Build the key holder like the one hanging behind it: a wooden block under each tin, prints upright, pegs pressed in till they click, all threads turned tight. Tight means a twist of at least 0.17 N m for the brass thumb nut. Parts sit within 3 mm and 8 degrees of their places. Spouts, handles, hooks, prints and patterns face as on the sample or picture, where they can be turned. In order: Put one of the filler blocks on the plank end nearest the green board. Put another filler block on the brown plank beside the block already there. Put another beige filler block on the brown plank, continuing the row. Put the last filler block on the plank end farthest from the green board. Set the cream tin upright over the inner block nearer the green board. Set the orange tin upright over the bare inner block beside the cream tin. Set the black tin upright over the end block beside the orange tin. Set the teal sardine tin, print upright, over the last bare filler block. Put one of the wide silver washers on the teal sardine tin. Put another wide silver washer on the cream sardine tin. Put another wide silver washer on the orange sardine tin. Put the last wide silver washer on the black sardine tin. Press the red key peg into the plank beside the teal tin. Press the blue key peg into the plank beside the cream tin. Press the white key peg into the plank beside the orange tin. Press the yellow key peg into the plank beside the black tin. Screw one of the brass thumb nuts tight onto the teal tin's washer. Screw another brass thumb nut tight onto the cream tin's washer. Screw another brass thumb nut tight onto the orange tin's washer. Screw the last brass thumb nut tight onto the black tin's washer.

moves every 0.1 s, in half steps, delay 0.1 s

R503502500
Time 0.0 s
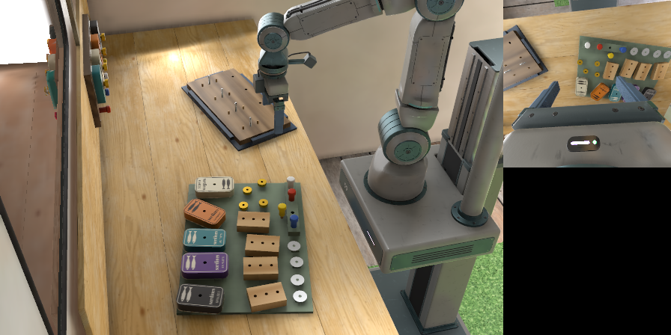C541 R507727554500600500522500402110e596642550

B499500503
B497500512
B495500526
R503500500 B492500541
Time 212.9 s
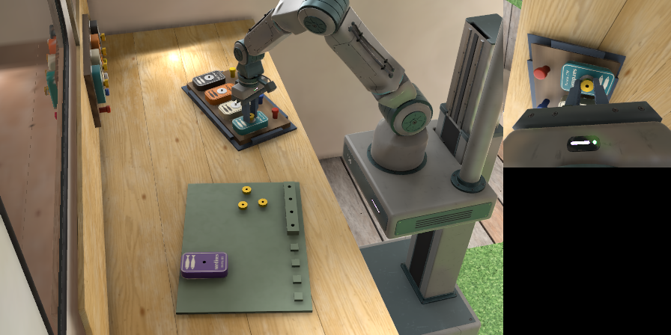C541 R494779623500600500419500441022e539663571

R500502497499620499500
R502502496499620499500
R502502496499620499500e463544453
R500502497499620499500
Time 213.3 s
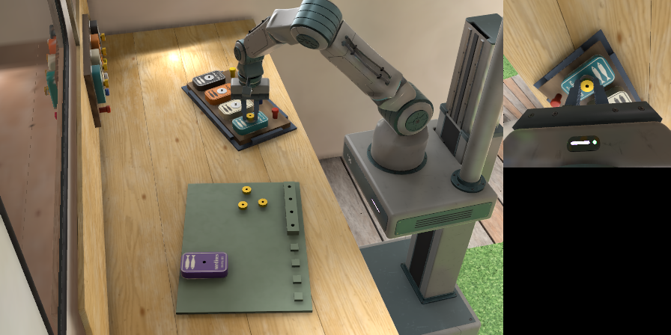C541 R494779623500600500402500522022e534669562

R500502497499620499500
R500502497499620499500e465554456
R500502497499622499500
R500502497499618499500
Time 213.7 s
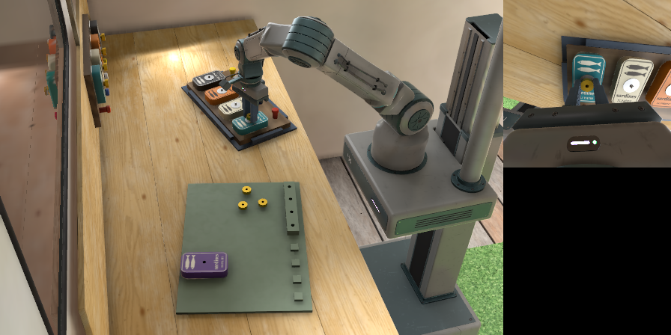C541 R494779623500600501452499588022e529677554

R499502496499602499500
R499502496499580499500e474542475
R499502496497546500500
R499502496499516501512
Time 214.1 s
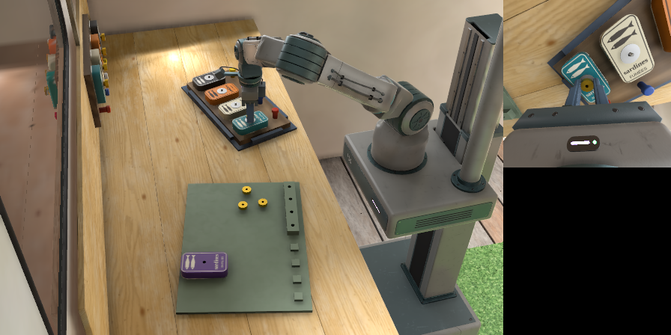C541 R494779623500600501508499600022e526682549

R500502497499502501500
hold
hold
R503502500499494499500
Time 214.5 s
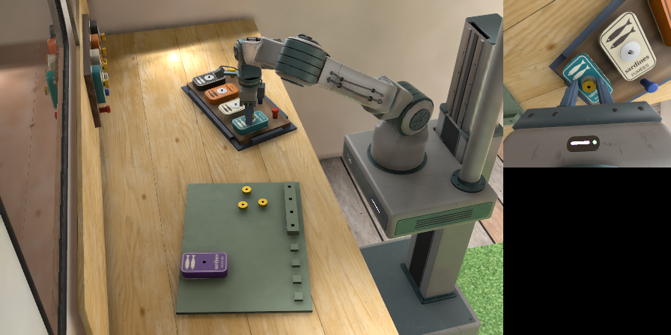C541 R493779623499600500509500600034e526682549

R503502500500466500500
R503502500500434500500
R506500503500406503500e509480522
R503500500500388503500
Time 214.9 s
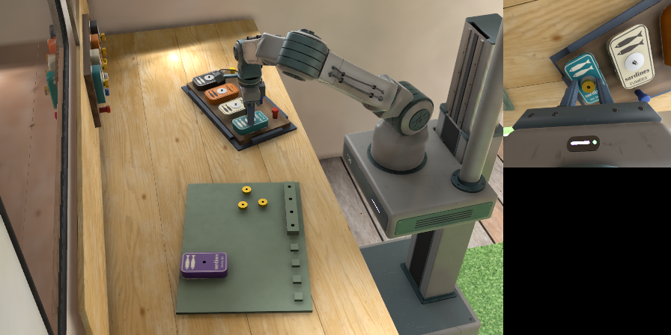C541 R493779623500600500469500595034e528678552

R503500500501382501500
R501500501501380501500
R501500501501380501500e512478535
R501500501500380503500
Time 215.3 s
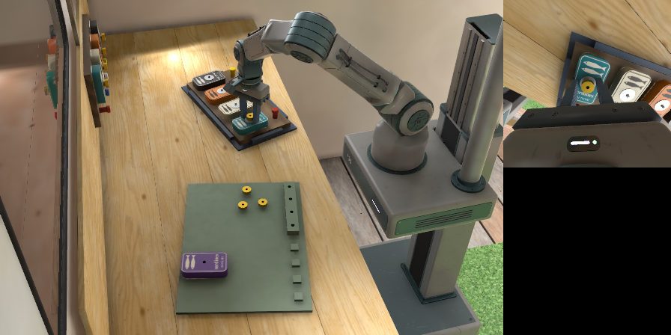C541 R494779623500600500408500540034e533670560

R503500500500380503500
R504500502500380500500
R503500503500378500500e507488531
R501500501501380501500
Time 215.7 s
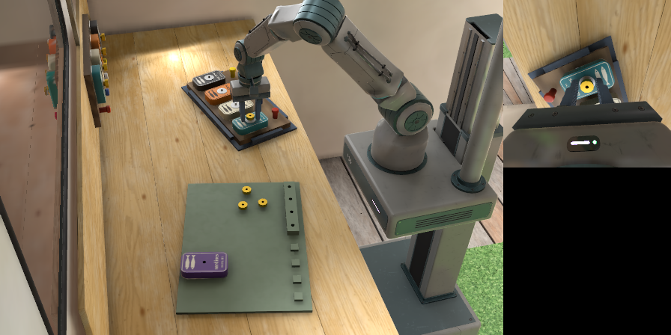C541 R494779623500600500410500457034e538664569

R503502500501380501500
R503500500501380501500
R501500501500380500500
R503500503500380500500
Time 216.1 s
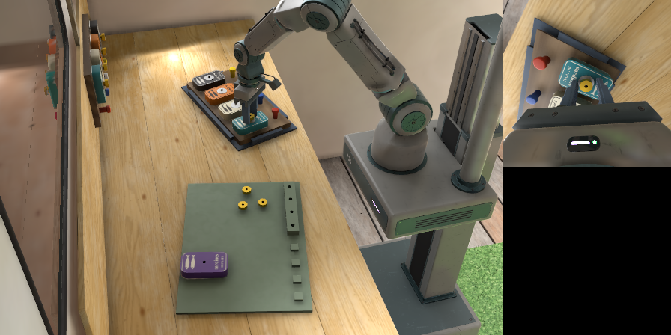C541 R493779623500600500472500404034e542660577

R504502502499380501500
R503502500499380501500e501498528
R503500500501380501500
R503500500501380501500
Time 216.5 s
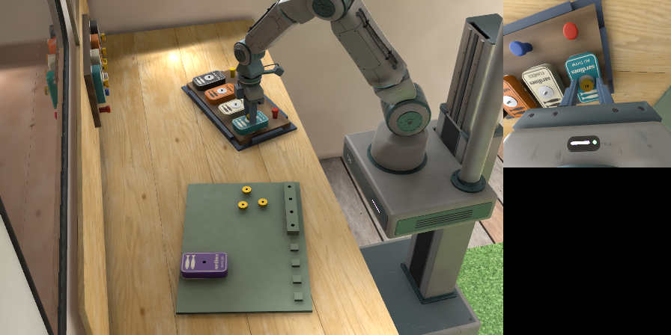C541 R493779623500600500554500416034e546658584

R504500502501380501500
R503502503500382500500
R501502501500398500500
R501500501500422500500
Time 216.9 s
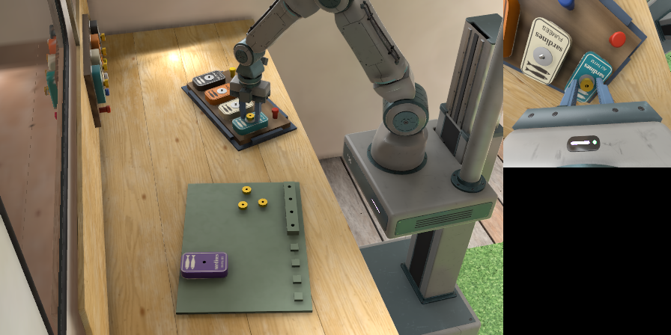C541 R493779623500600500598500481034e549657591

R503500500500456500500
R501502499499482501500
hold
hold
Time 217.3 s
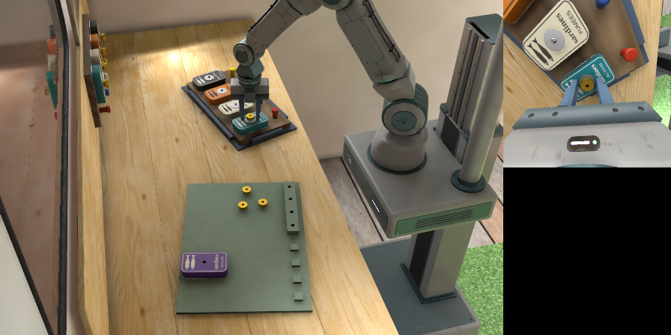C541 R493779622500600499600500501034e550656593

R503500500500502500496
hold
hold
R501502501500500500496
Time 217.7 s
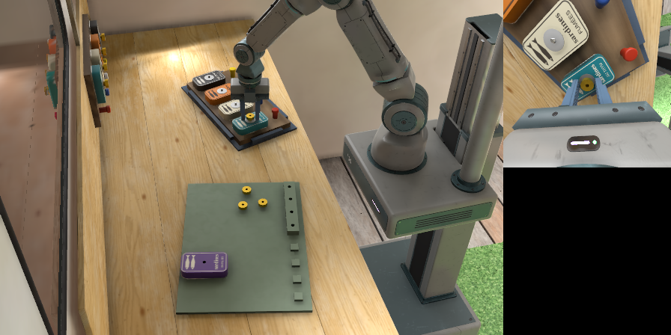C541 R494779622500600500600500500030e550656592

hold
R501502501500500500496
hold
R501500501501500501496
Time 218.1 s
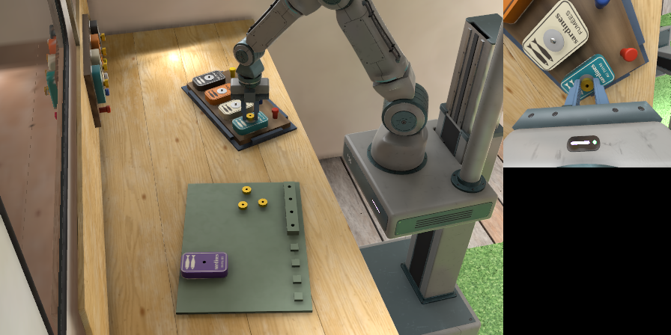C541 R494779623500600500600500500023e550656592

hold
hold
R501500501500506500506
R501500501500532500500
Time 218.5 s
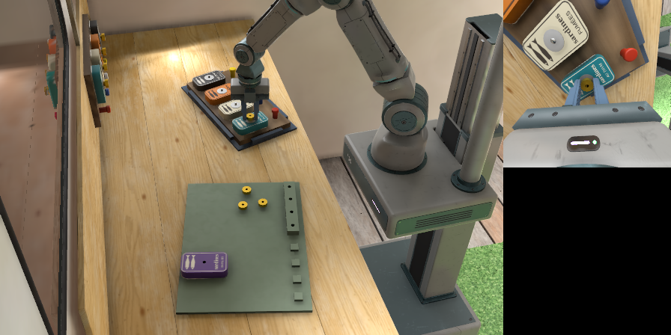C541 R494779623500600500600500499022e550656592

R503500500500566500500e474512475
R503502500500596500500
R503502500500612500500
R501502499499618499500
